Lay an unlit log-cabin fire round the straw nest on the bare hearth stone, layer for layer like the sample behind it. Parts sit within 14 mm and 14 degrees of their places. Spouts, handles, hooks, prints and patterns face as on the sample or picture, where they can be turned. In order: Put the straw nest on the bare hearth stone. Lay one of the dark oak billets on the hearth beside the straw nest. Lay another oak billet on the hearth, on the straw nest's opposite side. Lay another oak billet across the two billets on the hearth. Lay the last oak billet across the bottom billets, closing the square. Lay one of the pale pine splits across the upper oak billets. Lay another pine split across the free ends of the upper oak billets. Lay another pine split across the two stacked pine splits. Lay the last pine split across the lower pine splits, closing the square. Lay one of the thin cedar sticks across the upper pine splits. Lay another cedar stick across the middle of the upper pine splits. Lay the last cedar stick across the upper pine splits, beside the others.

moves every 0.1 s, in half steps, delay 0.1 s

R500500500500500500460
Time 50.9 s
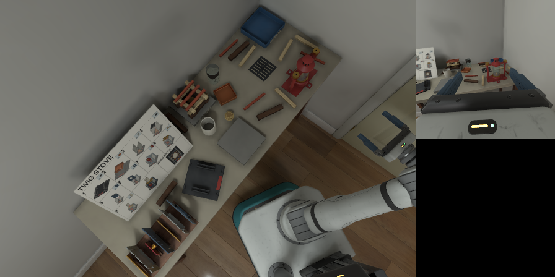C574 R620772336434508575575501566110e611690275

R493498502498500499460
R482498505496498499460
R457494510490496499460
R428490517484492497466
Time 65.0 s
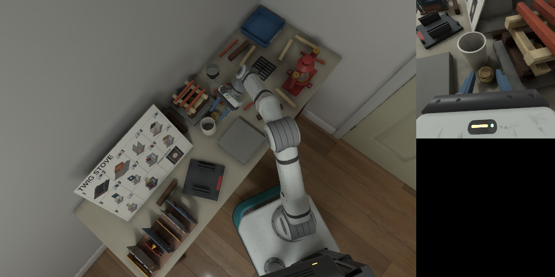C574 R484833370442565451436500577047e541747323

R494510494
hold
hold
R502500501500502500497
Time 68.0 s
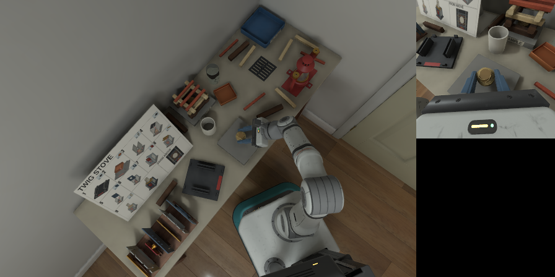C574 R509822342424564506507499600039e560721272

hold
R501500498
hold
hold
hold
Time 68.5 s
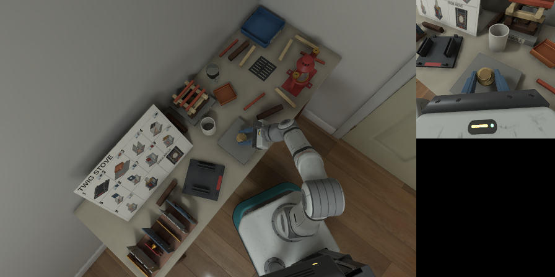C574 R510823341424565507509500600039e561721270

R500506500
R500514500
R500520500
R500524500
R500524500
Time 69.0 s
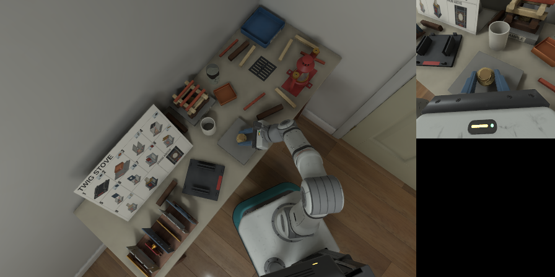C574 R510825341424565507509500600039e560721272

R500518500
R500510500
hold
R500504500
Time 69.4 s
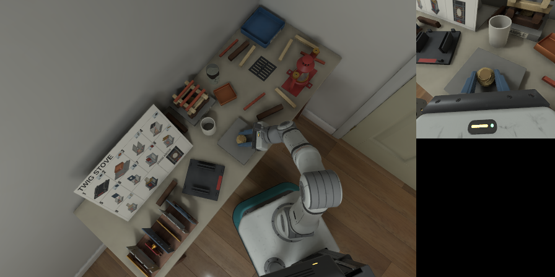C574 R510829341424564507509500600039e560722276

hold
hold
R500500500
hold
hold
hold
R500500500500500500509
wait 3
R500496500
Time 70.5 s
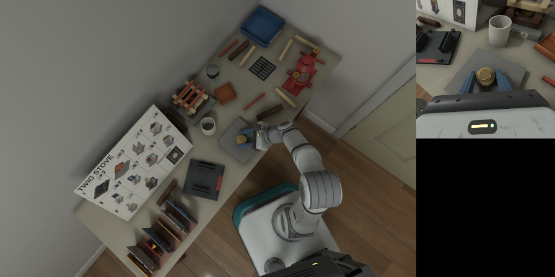C574 R510829341424564507509500600048e560722276

R500488500
R500470500503500499500
R498438499504500499500
R489414503507500498497
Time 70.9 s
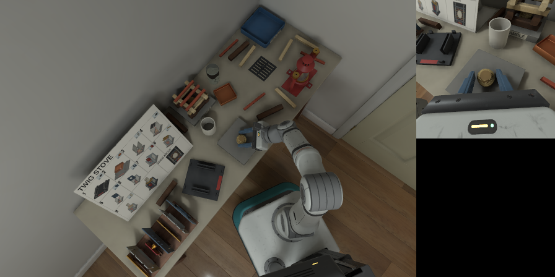C574 R510826341424565507509499600048e560721273

R470408507513502493500
R449414515516506490500
R431422518513508492497
R419436523509512492500
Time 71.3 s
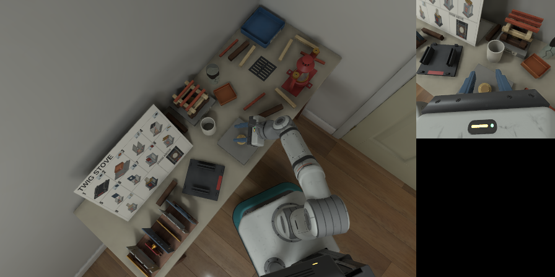C574 R504808343428567514511490599045e562720257

R409460524502518492497
R402482524495522494500
R400504525492524498497
R402524524492524498500
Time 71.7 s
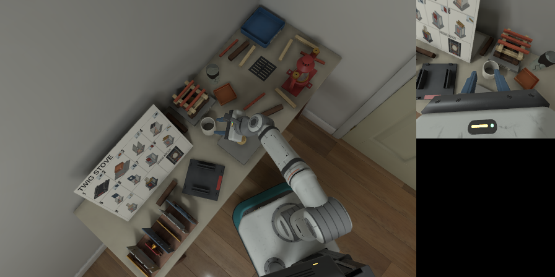C574 R485798348434571524522487597039e561720257

R407548521490522497497
R414566521489520496500
R416576522488518498497
R418574520490518499500
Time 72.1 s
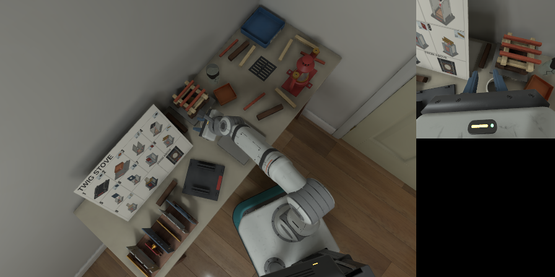C574 R465806353440574530537493593033e551721270

R425572518492518500497
R439560514494516500500
R461540511496512501497
R481520507
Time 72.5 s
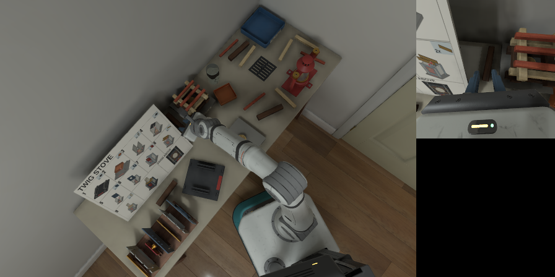C574 R448820357444577533548498587027e536726282

R493508502499502502497
hold
R500502500500500500497
hold
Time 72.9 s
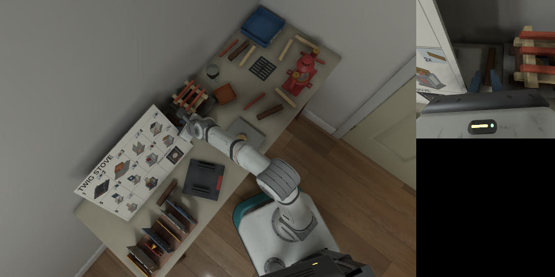C574 R445823358445576533551499586021e533728284

R500500500500500500497
hold
R501500498500500500497
hold
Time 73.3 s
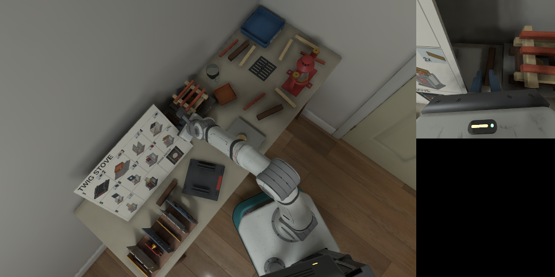C574 R446823358445576533551499586015e533728284

R500500500500500500497
hold
R502500501500500500497
hold
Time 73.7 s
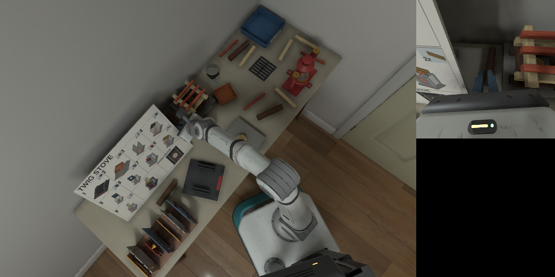C574 R445823357445576533551499586009e533728284

R500500500500500500495
R500506500
R500514500
R502522501
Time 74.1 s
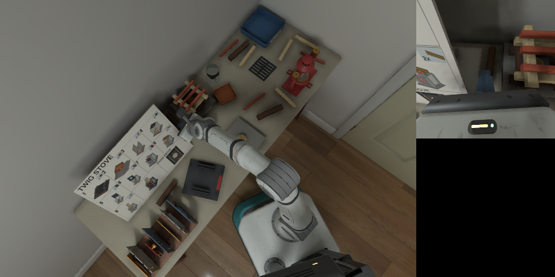C574 R446824358445576533551499586000e533728284

R503528503
R503528503
R502522501
R500512500
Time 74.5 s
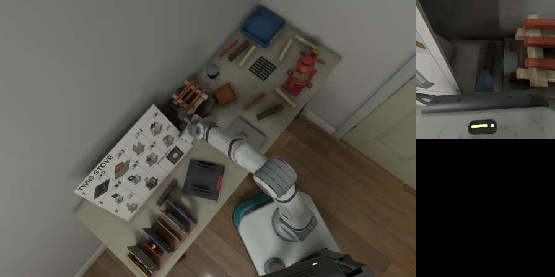C574 R446829358445576533551499586000e531729286

hold
R503506499
R503506497
R506506495
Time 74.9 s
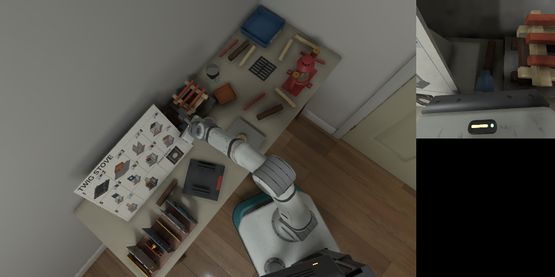C574 R446830358444576534551499586000e531729286

R508506494
R517506486
R528506477
R537506470
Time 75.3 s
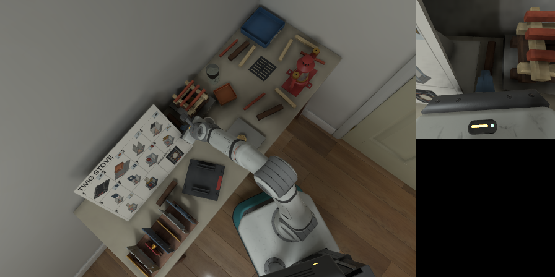C574 R448830356444576534551499586000e532729285

R542506467
R544506466
R544506466501502498500
R542506465
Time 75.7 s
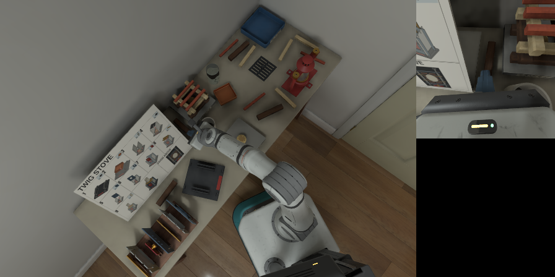C574 R456830350444576534551499586000e538725280

R542506465
R542506467
R536506472
R523506480
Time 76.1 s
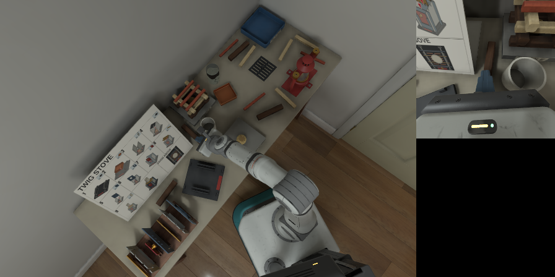C574 R465830343445576535552499586000e545723274

R514506488
hold
hold
hold
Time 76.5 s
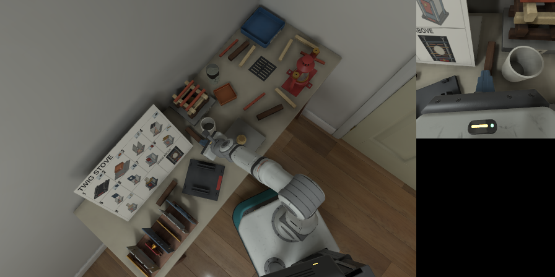C574 R469830340445576535552499586000e547722271

R508496494
R516482488498498499540
R532456479498498499540
R544436472500500500540
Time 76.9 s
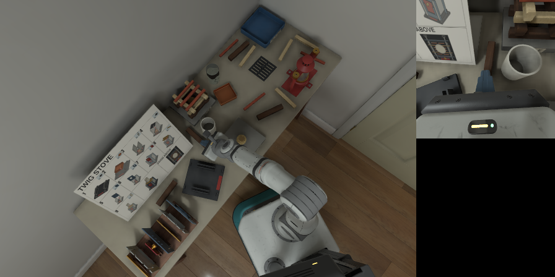C574 R470829339445576534551499586000e549721269

R542432473500502500536
R528444484499504502500
R508468496498512506500
R490488505497520510500
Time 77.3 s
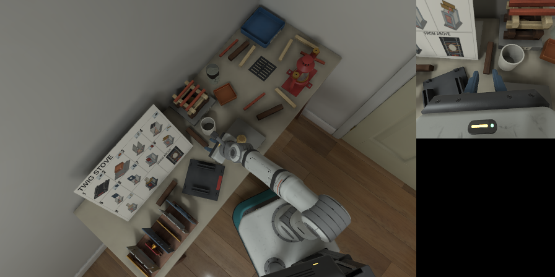C574 R478816334445576535552499585035e562720256

R478508510501524511500
R475524513510524509500
R484528512513522506500
R486524510513514506500
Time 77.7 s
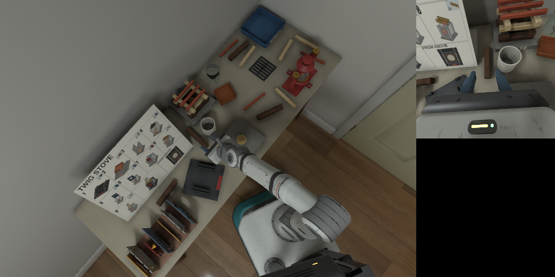C574 R475817335446571545565502576044e560720258

R487518507513510506500
R488514505509508505500
R493510502505506504500
R497506501501504503500
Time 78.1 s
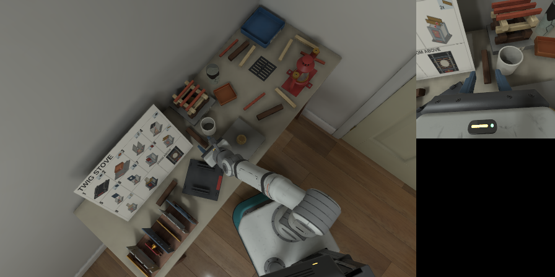C574 R472821337448565555572499569044e555720261

R499504502
hold
R500500500
hold
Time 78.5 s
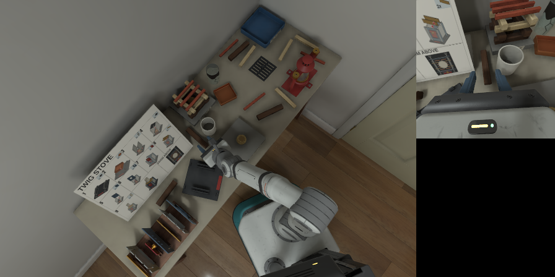C574 R471822338448564557573499568044e554720262

hold
R499502502
R497512503
R493524508500500500488
R489538513
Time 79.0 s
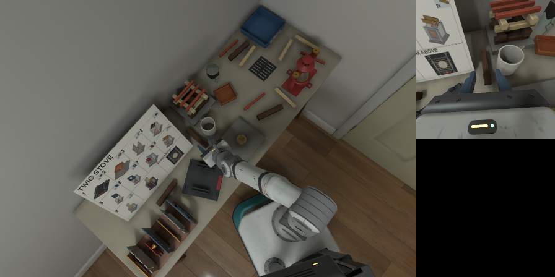C574 R471823338448564557573499568044e553720263

R486544517
R487542515
R491532510
R496520505
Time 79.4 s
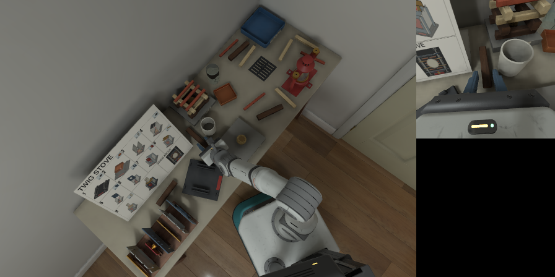C574 R468831341448564557573499568032e544722270

R499510504
hold
R500500500
R500500500500500500482
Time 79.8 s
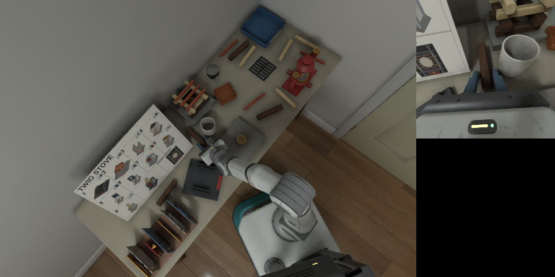C574 R468834342448564557573499568032e542723273

hold
hold
hold
hold
hold
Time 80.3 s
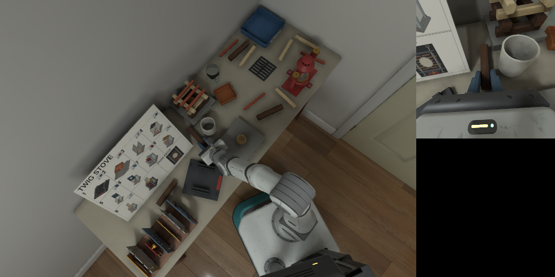C574 R468834342448564557573499568021e542723273

R501500498500500500492
hold
R500500500
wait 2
R507490492
R516476482
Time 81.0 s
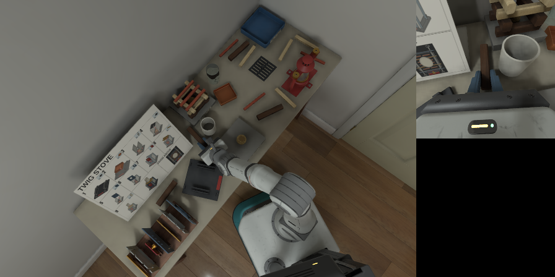C574 R468834342448564557573499568021e542723273

R532452466
R542436454
R541430456
R532436466
